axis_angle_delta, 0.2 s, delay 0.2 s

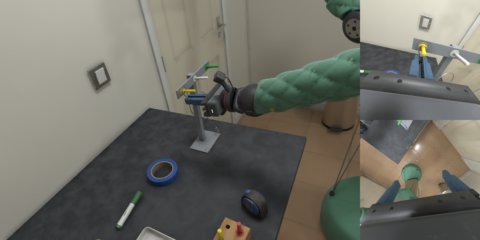R 535 -355 523, 0 0 -100, 0 -100 0, 110. L 854 -214 258, 59 -80 -14, -81 -59 0, 8. Camera 1066 433 661, -20 -80 -57, -91 37 -19

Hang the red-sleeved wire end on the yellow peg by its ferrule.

right rotation: -0.55 -0.82 0.13 0.1
left position: -0.1 0.0 0.0; gripper: 4.4
